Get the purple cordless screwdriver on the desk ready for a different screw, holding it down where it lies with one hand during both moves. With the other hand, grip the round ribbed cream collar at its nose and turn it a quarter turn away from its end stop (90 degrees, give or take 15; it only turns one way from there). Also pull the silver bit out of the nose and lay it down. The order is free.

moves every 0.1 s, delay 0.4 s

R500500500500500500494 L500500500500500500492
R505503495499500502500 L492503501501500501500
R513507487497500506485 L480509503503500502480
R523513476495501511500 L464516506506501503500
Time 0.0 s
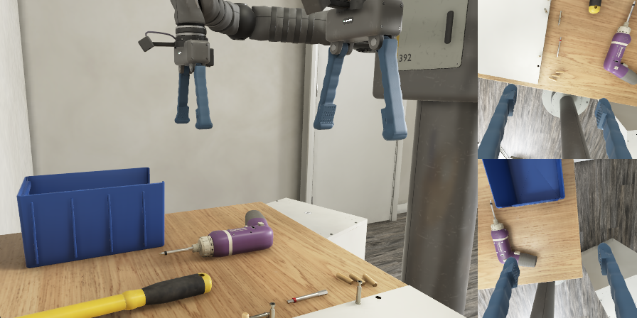C511 R474523450500600500456500590124e499456530 L540518380500600500455500590124e604459326

R530518468493502516476 L451522509508501505470
R535522462492502518500 L443527511509501506500
R537523459491501519490 L440530512510501507488
R537525458490501519500 L439532513510501508500
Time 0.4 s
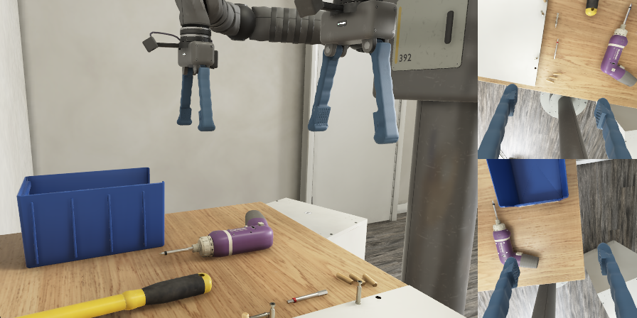C511 R477524448496600498456500590117e499456530 L536520380499600502456498590113e603460326

R536526458490501519491 L440534513510501508487
R534530459490501519500 L442536514510501508500
R531532459490501519490e505529452 L444538516510501508487
R526536460490501520500 L448542518509501509500
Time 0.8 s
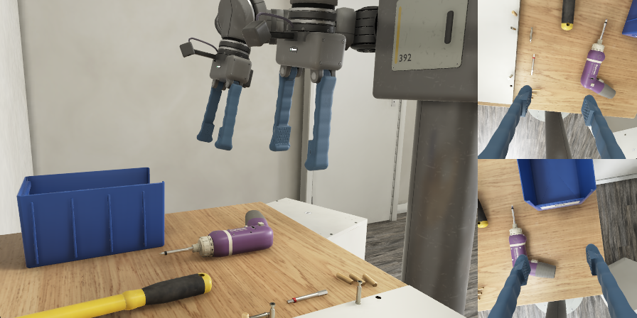C511 R488531435475596490458498591090e498459526 L518528384494599513457486589080e594469331

R519540461490502520494 L453546520509501509492
R510541467491502518500 L462546521509501508500
R501538475492501516500 L473543520508501507500
R496528485494500511500 L485532515
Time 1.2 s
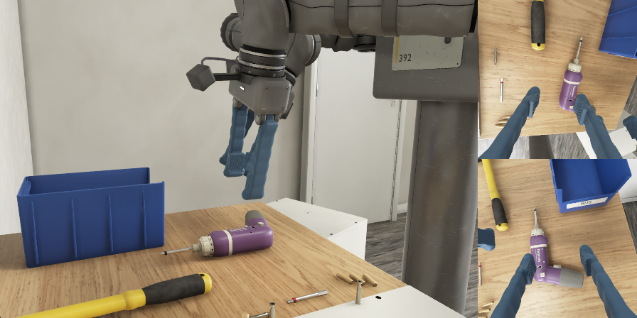C511 R499541421454587481460499591071e499465512 L499540389487596525460472587055e585480339

L493518509502500504500
hold
R498501500500500501500
hold
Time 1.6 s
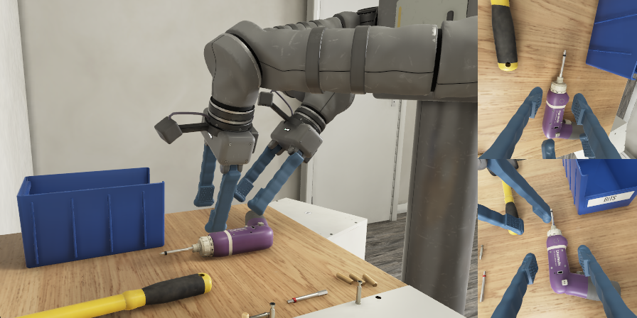C511 R502555411437574474462500592066e503479497 L487555396480592534464461585048e579492348

hold
R497505499 L499505501
R495511498500500500497 L497510503500500500497
R492517497 L496516506
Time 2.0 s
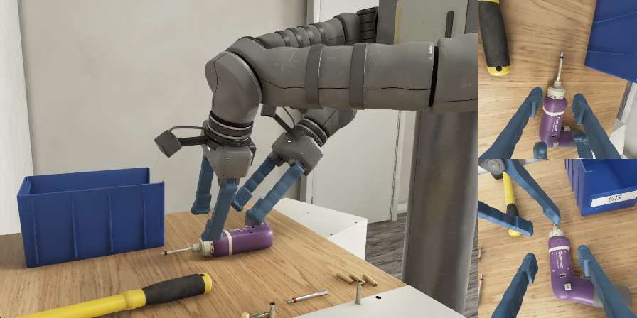C511 R501557409435571473461500592066e504483495 L486558397478591535465459584048e580496349

R492521497500500500495e503509498 L495519508
R491523497e504510497 L495521509
R492524497e504510497 L495522508
R493522498e504510498 L495520508
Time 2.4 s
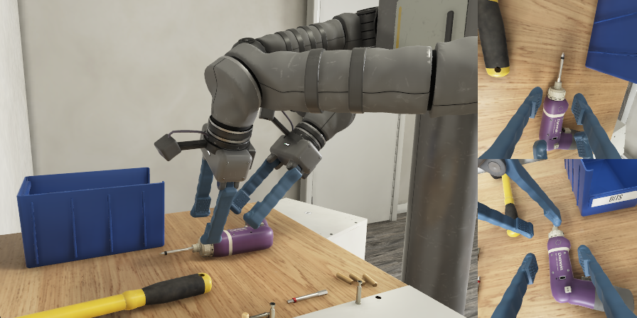C511 R500559409434571473461500592066e505484495 L485560398478591535465459584048e580497350

R495519498 L496517506
R497513499 L497511504
hold
hold
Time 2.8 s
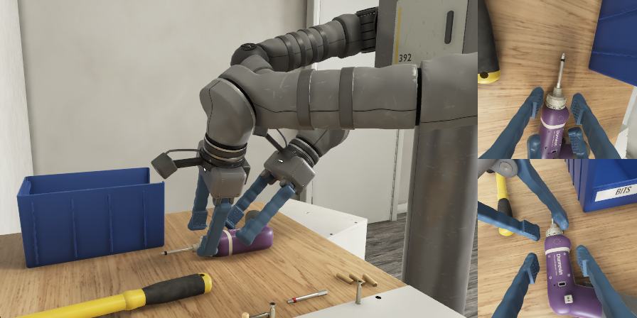C511 R497567408434571473462499592061e506487494 L483567401478591535465459584045e578500354

R500500500500501500460
R500500500500501500460
R500500500500500500460
hold
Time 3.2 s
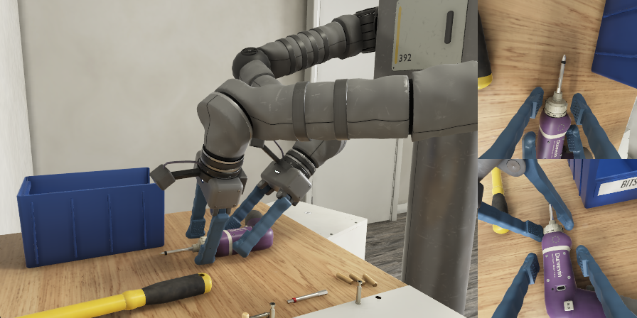C511 R496571408434570473461500592061e507490494 L482571402478591535465459584045e577502356

hold
R500500500500500500460
R500500500500500500490
R500500500500500500490
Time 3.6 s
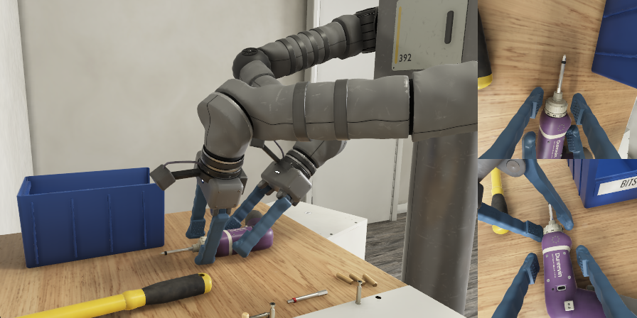C511 R496571408434570473462500592059e507490494 L482571402478591535465459584045e577502356

R500500500500500500490
R500502500
R500505500
hold
L500500500
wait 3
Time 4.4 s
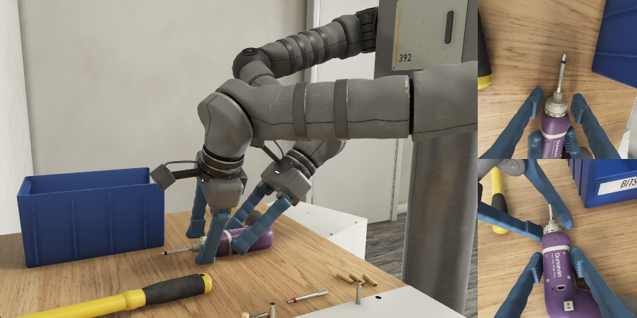C511 R496571408434570473462500592042e507490494 L483571402478591535465459584045e577502356

hold
L499500500501500500500
L499501500501500500460
L499501501501500500460
L499501500500500500460
hold
R500505500500500499500 L499499501500500500466
hold
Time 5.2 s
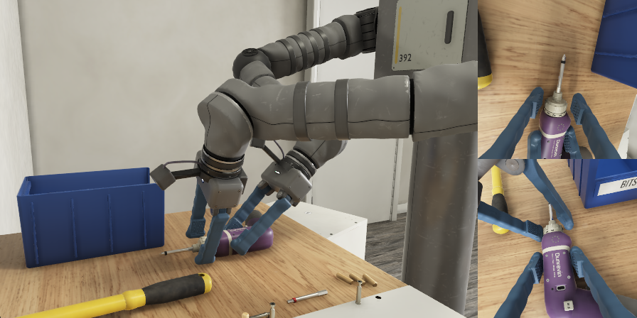C511 R496571408434570473462499592042e507490494 L482571402478591536465458584045e577502356

L499499500499500500500
L499500500495500498500
L500500500489500495500
L500500500483500493500
L500500500479500491500
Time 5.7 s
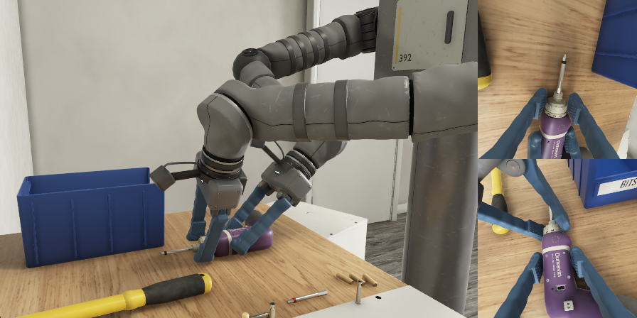C511 R496571408434570473462500592042e507490494 L482571402478591536465458584033e577502356

L500500500478500491500
L500500500478500491500
L500500500478500491500
L500500500478500491500
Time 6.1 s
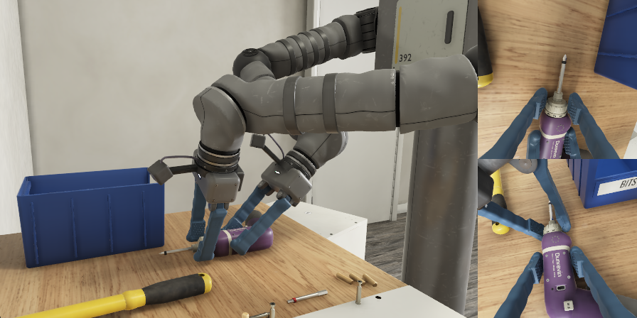C511 R496571408434570473462500593042e507490494 L482571402482595526463469588033e573499359

L500500500477500491500
L500500500478500491500
L500500500479500491500
L500500500481500492510
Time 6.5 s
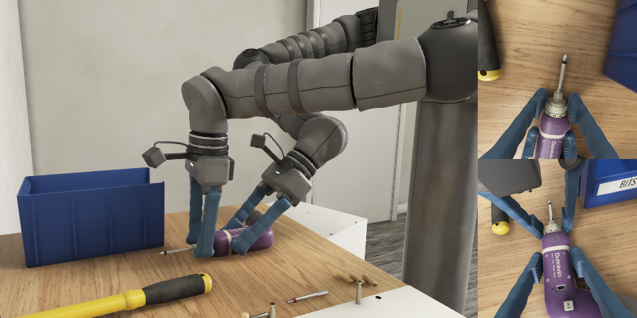C511 R496571408434570473462500593042e507490494 L482571402492600501461496592033e563493369

L500499500487500495509
hold
hold
hold
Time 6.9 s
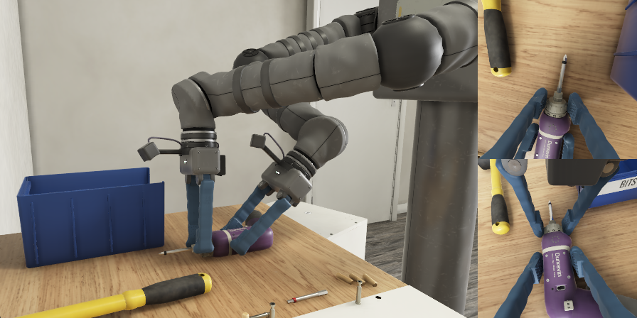C511 R496571408434570473462500593042e507490494 L482571402503597476462524590033e555490385

hold
L500501499501500500500
L500501500506500502500
L500501500512500505500
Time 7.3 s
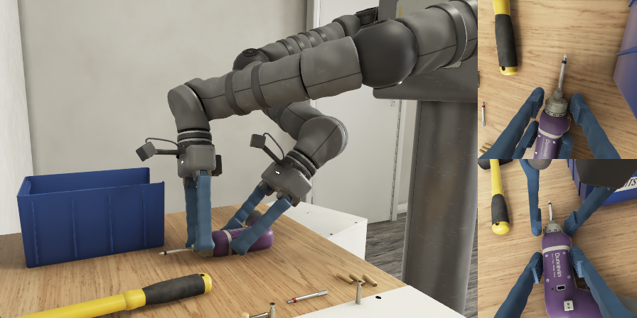C511 R496571408434570473462500593042e507490494 L483571402507593465464535586043e553490394

L500501500517500507500
L500501500520500508500
L499500500522500509500
L499500500523500510500
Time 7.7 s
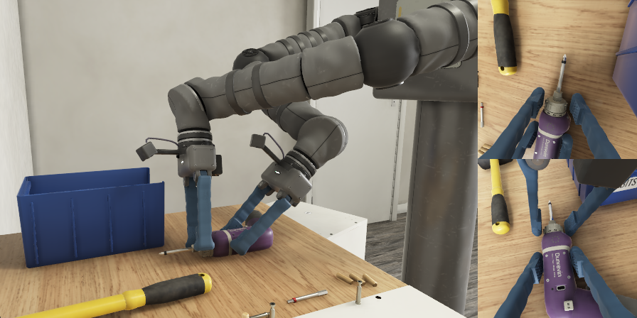C511 R496571408434570473462500593042e507490494 L482571402507594466464534587042e553490393

L499500500523500510500
L500500500523500509500
L499499500523500509500
L500500500522500509500
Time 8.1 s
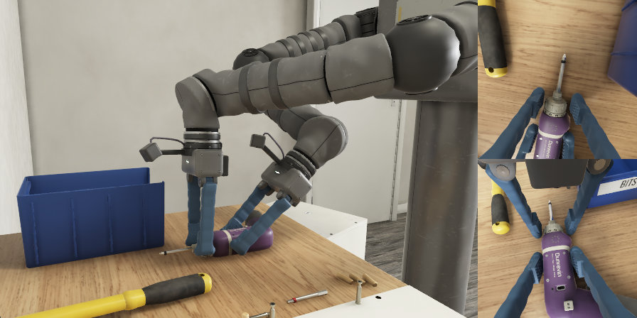C511 R496571408434570473462500593042e507490494 L482571402497599490461508592042e558491377

L500500500521500509500
L500500500519500508500
L499500500513499506500
hold
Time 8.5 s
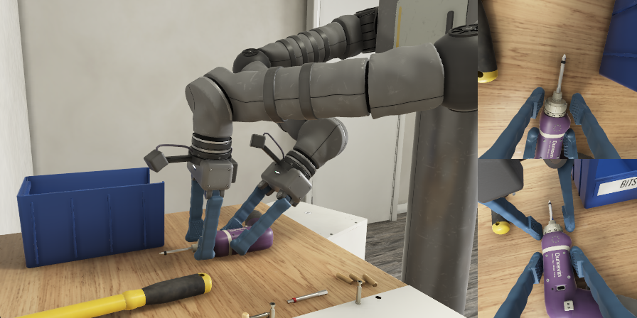C511 R496571408434570473462500593042e507490494 L482571402486598516462480590042e568496364

hold
L500500500501500500460
L500500499500500500460
L500500499500500500460
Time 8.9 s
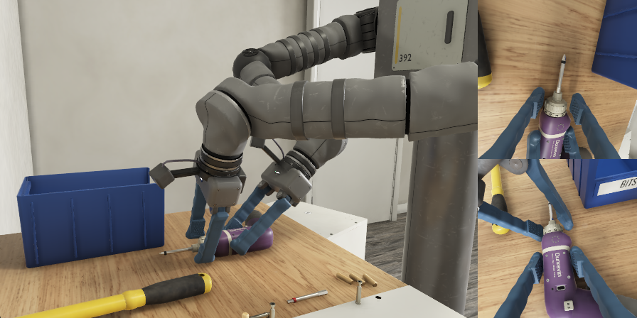C511 R496571408434570473462500593042e507490494 L482571402478591535464459584042e576502357

hold
hold
L499500501500500500467
hold
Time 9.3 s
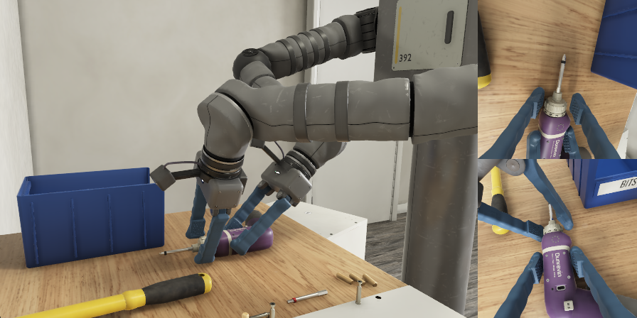C511 R496571408434570473462500593042e507490494 L482571402477591536464458584042e577503356

L499500501494500497500
L500500501489500495500
L500500501483500492500
L500500501480500491500
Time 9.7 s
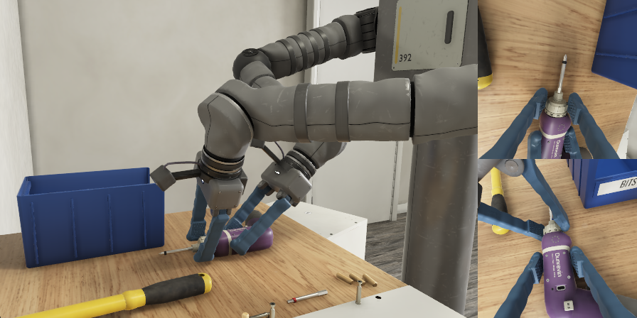C511 R496571408434570473462500593042e507490494 L482571402477591536464458584033e577503356

L500500501478500491500
L500500500478500490500
L500500500478500491500
L500500500478500490500
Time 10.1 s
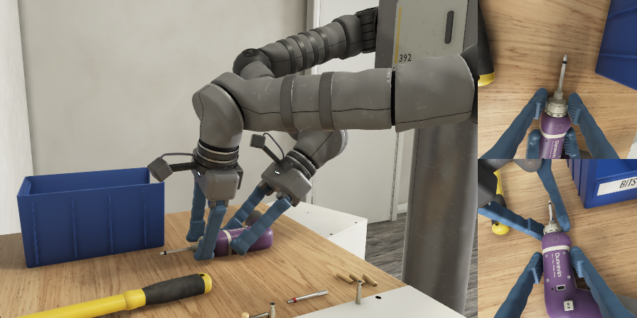C511 R496571408434570473462500593042e507490494 L482571402483596523462472588033e573500359

L500500500478501490500
L500500500478501491500
L500500500479501491500
L500500500481500492510
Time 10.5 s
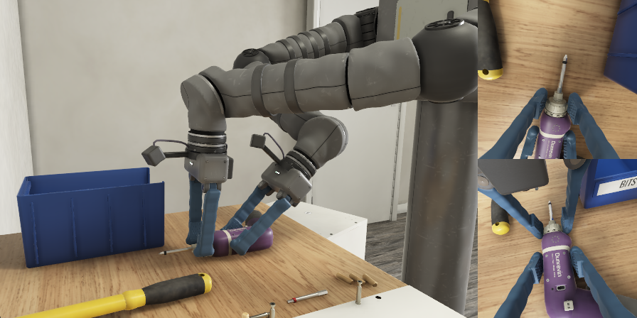C511 R496571408434570474463500593042e507490494 L482571402492600501461496592033e564494369

L500500500487500495500
hold
hold
hold
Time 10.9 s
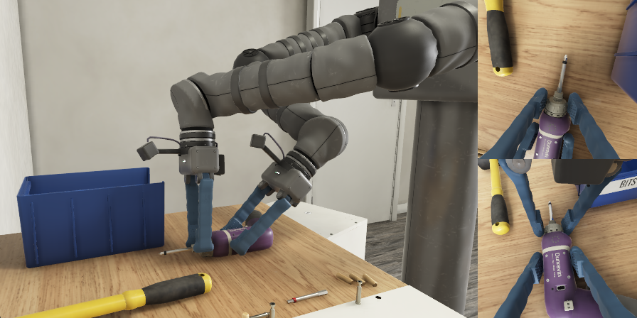C511 R496571408434570474463500593042e507490494 L482571402504596473462527589033e555490385

hold
L499501499
L495501498505501503500
L492502497511501507500
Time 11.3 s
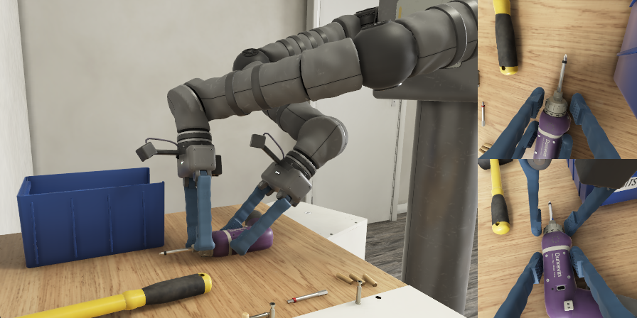C511 R496571407434570473462500593042e507490494 L483571402508593465463535586043e553490394

L489502495515501510500
L488503495517500511500e515502456
L487503496518500511500
L487502495518500512477
L487502495517501512500
